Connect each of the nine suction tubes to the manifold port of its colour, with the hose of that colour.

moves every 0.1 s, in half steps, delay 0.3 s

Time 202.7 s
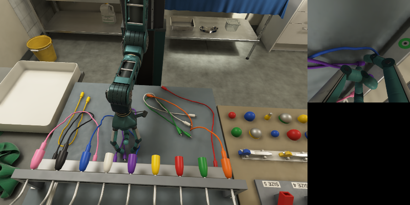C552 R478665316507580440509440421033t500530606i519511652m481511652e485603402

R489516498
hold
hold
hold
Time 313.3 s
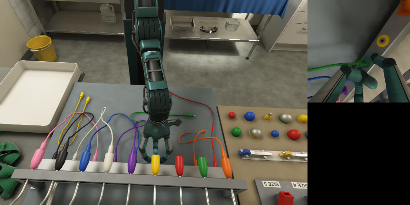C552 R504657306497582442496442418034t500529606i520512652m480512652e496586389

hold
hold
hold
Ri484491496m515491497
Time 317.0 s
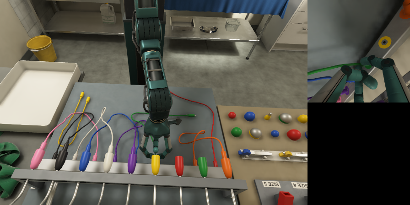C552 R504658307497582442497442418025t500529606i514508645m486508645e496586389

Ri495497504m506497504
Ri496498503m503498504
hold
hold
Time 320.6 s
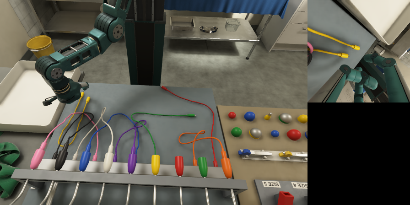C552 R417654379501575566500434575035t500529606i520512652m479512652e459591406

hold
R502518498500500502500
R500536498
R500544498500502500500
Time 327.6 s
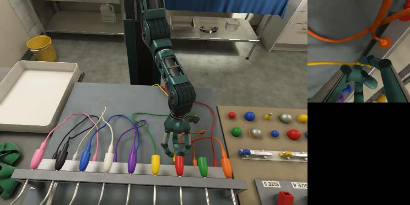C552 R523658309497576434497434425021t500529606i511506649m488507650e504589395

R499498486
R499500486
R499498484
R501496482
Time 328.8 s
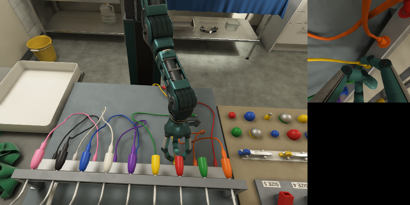C552 R522658305497577437497437423021t500529606i511506649m488507650e505584388

hold
R499500496
hold
R501500492
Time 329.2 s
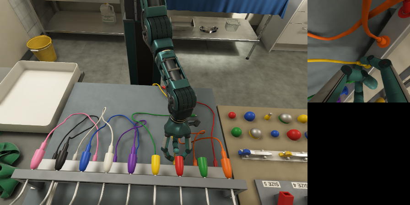C552 R522658305498577436497436423021t500529606i511506649m488507650e505585389

R500500488
R499498484
R499498484
R500498488
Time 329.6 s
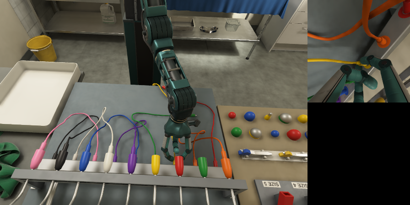C552 R522659305497577436497436423021t500529606i511506649m488507650e505584389

R499498494
R499500496
hold
hold
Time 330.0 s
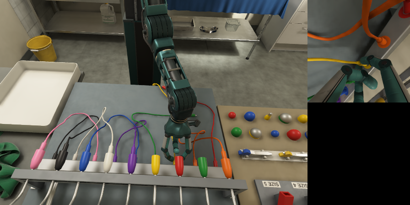C552 R522659305497577436497436423021t500529606i511506649m488507650e505584388

Ri496497495m503498496
Ri511506498m489506498
hold
Ri511506497m489506497
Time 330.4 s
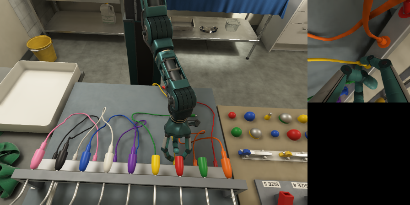C552 R522659305497577436497436423021t500529606i511506649m488507650e505584389

R500500500i508504502m494504502
Ri502501504m499501504
Ri497498504m503498504
Ri497498504m503498503
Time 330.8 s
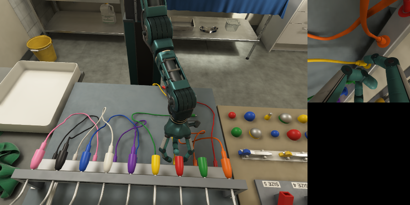C552 R522659305497577436497436423035t500529606i520512646m479512647e505584389

hold
hold
hold
hold
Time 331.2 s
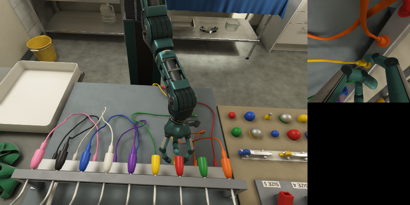C552 R522658305497577436497436423036t500529606i521512651m479512651e505584389

R501504514
R501508526
R500506520
hold
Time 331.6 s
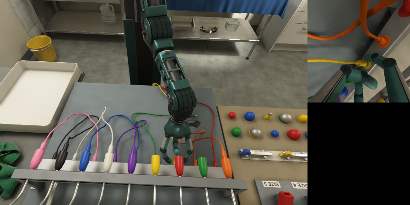C552 R522658305497577436497436423035t500529606i521512652m479512652e505584389

hold
hold
Ri486492498m514492499
Ri479488489m520488490
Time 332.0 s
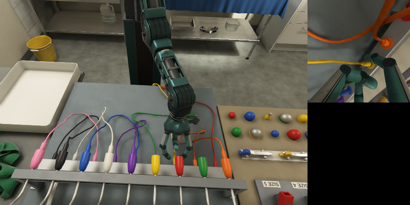C552 R522660308497577436497436423035t500529606i521512652m479512652e504588393

Ri479488488m521488488
Ri481489486m521488484
Ri480488484m520488484
Ri480488484m520488484
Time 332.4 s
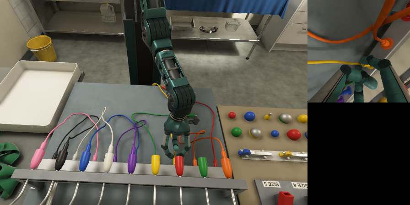C552 R522660308497577436497436424018t500529606i509505649m490506649e504588393

hold
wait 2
R501500496
R500498488
R498492480
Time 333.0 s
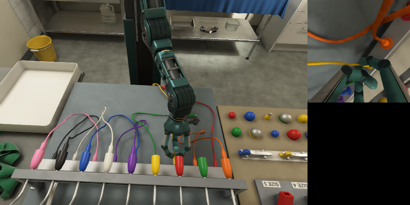C552 R522660308497577436497436423016t500529606i508505648m491505648e504587393

R499488472
R499488464
R499488460
R498486458
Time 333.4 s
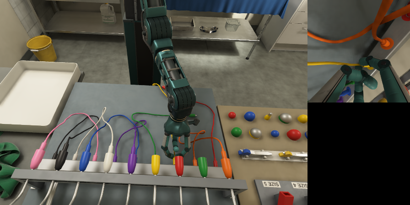C552 R522660307497577437497437423016t500529606i508505647m491505647e505586390

R499488462
R499486462
R500486465
R500490488
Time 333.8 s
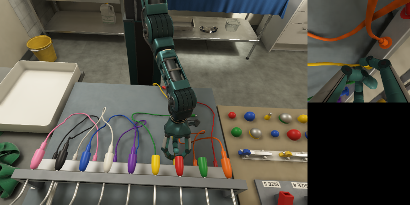C552 R522659306497578438497438422016t500529606i508505646m492505646e505582387

R499492508
hold
R499498496
R499496494
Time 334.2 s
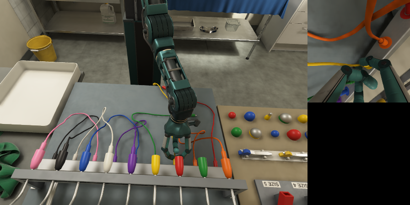C552 R522659306497578437497437423016t500529606i508505647m491505647e505584389

hold
hold
hold
Ri497498497m503498497
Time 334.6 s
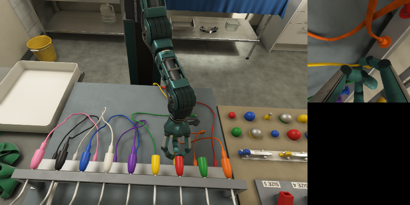C552 R522659306497577436497436423016t500529606i508505647m491505647e504586390

Ri511506498m489506498
hold
Ri511506498m489506498
Ri513508502m487507502
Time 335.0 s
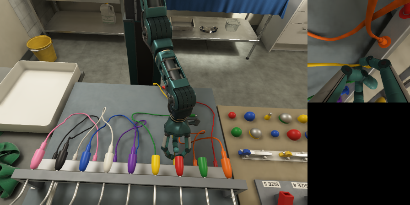C552 R522659306497577436497436423017t500529606i509505647m491505647e504586390

Ri506503505m495503505
Ri499499505m501499505
Ri495497504m504497504
Ri497498503m503498503
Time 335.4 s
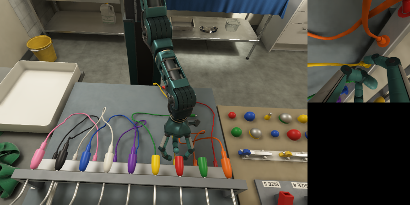C552 R522658305497577436497436423035t500529606i521512645m479512645e504585390

hold
hold
hold
R500482524500510500500
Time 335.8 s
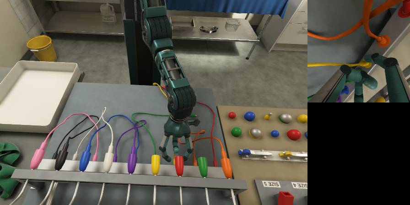C552 R522658306497577436497436423035t500529606i521512651m479512651e504585390

R499464549502524500500
R496462566502542500500
R493470570502556500500
R493480570504562499500
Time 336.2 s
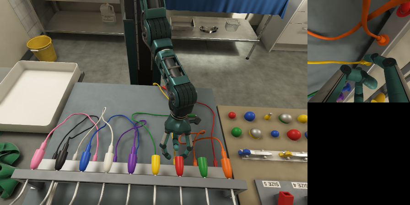C552 R522656309494577436492436423035t500529606i521512652m479512652e504587393

R492486565504564499500
R489490563502566500500
R489494563502566498500
R489494561502564498500
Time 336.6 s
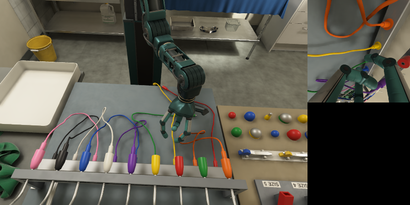C552 R520650325470578446461438432035t500529606i521512652m479512652e505594404

R487496561504564497500
R485496562502564498500
R485498560502564498500
R485500560501564496500
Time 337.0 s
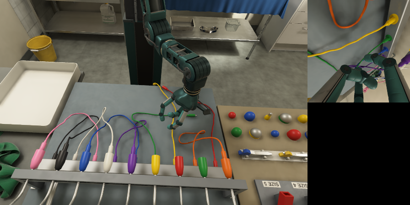C552 R517648339449580467433439457035t500529606i521512652m479512652e505597409

R483498560501564496500
R481498561500564498500
R481498561500564498500
R479498561500564498500
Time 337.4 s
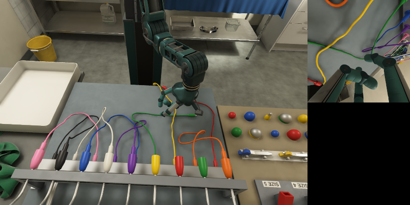C552 R513648353442581495419442494035t500529606i521512652m479512652e504599413

R479498561500564498500
R479500561500564498500
R478500559500562498500
R481498552498554498500
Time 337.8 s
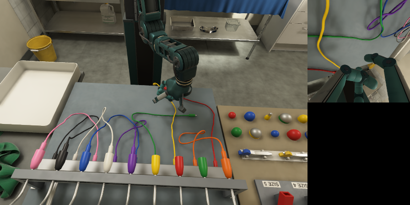C552 R509647367448583522424444533035t500529606i521512652m479512652e500601418

R484498544498544498500
R490500524500524500500
R497500507
hold
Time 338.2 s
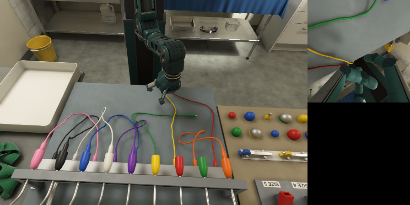C552 R505647380464584540444446563035t500529606i521512652m479512652e494604427

hold
R500500500500500500500
B501500500
B510500500
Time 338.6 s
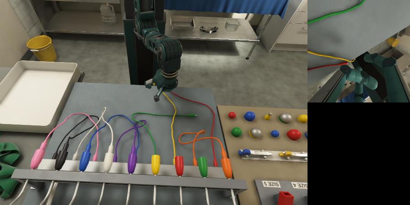C552 R505647382467584543449446566035t500529606i521512652m479512652e493604429

B524500500
B538500500
B543500500
B537500500
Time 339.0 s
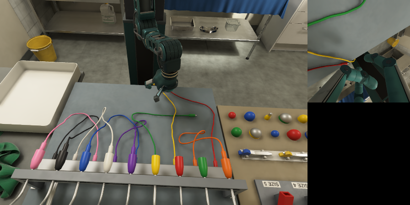C552 R504647380467584542449446567035t500529606i521512652m479512652e493604428

B523500500
hold
hold
hold
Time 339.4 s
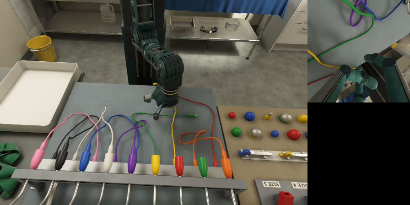C552 R504648360467584544449445566035t500529606i521512652m479512652e493604411

hold
hold
hold
hold
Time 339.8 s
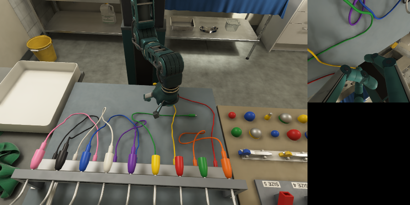C552 R504647364467584542449446567035t500529606i521512652m479512652e493604409

hold
hold
hold
R505502503500482500500
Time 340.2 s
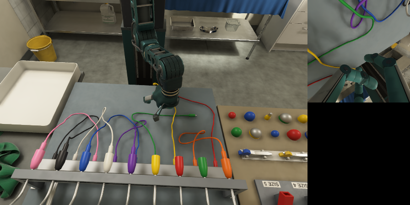C552 R504647361467584543449445566035t500529606i521512652m479512652e493604409

R510504510500460500500
R514504522500446500500
R515502528500436500500
R516502530500432500500
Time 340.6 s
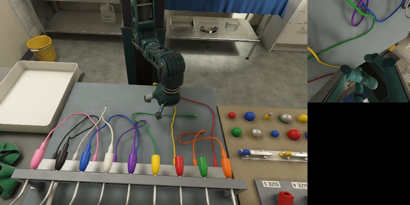C552 R504647363463584539443446561035t500529606i521512652m479512652e493604410

R516502530500432498500
R513504528502432498500
R511504526502432500500
R509504527500432500500
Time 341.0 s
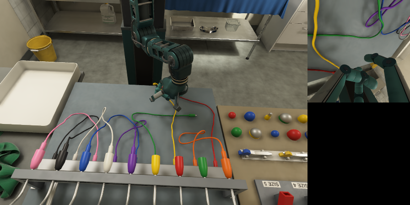C552 R508648368448584517421446527035t500529606i521512652m479512652e491605417

R507504529500434500500
R507504529502434500500
R507504527502432500500
R507504527502432500500
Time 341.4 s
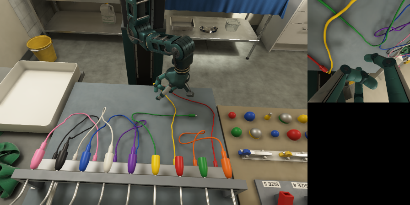C552 R510649373447584489418446484035t500529606i521512652m479512652e486606425

R505504526502432500500
R504504524500432500500
R502504524500434498500
R502504524502432500500
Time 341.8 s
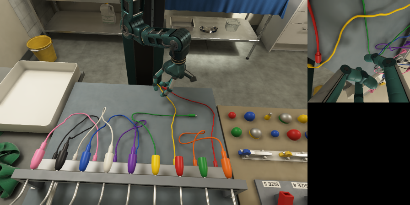C552 R512650379459584465437446444035t500529606i521512652m479512652e478605432

R502504522502432500500
R504504520500432500500
R504504520500432500500
R504506520500432500500
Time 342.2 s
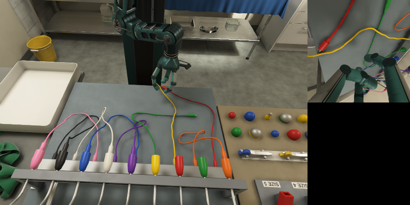C552 R513650383482585450472447420035t500529606i521512652m479512652e469602439

R501508518500434500500
R501510514500442500500
R501510508502464500500
R503506504500486502500
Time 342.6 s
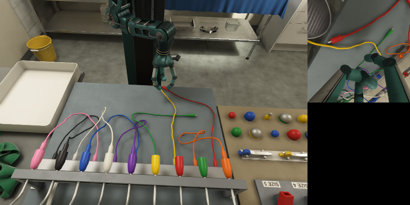C552 R515652388510585447515447417035t500529606i521512652m479512652e461599444

R502500500
R500500498500500500500
hold
hold
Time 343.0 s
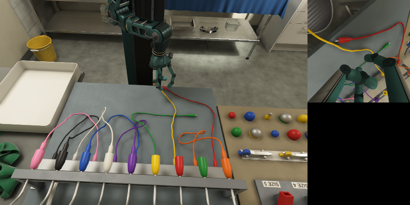C552 R515653390521585451534447422035t500529606i521512652m479512652e460597448

R500506502496494499500
R500516502491486496500
R498524502486482492500
R498524502486482492500
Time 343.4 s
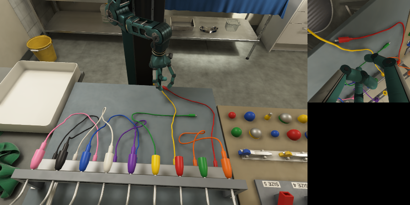C552 R515653389522584451534447423035t500529606i521512652m479512652e460597448

R498514502
R500504500498496498500
hold
hold
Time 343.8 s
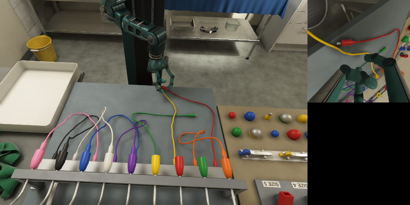C552 R515658390532579447541439432035t500529606i521512652m479512652e456594452

hold
hold
hold
hold
hold
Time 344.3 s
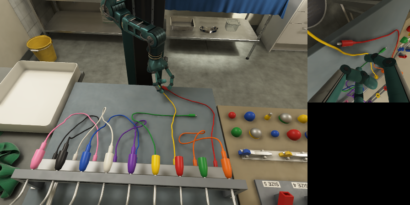C552 R515658390532579447541438433035t500529606i521512652m479512652e456594453

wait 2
Ri486492499m514492498
hold
Ri485491497m515491497
Ri490494497m510494497
